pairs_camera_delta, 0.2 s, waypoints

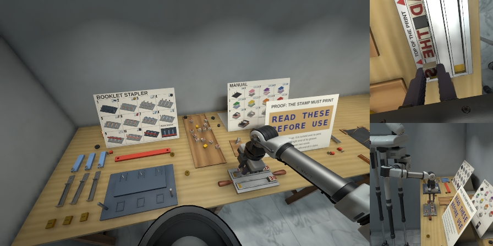R 262 209 584, 0 73 68, 17 67 -72, 19. Base. Camera 1420, 0 -73 -69

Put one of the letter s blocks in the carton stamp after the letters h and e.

position x=+0 y=+6 z=+6 rotation rx=+0.5 ry=+0.3 rz=-0.3 grip=-19 | base forward=+0 left=+0 turn_left=+0.0
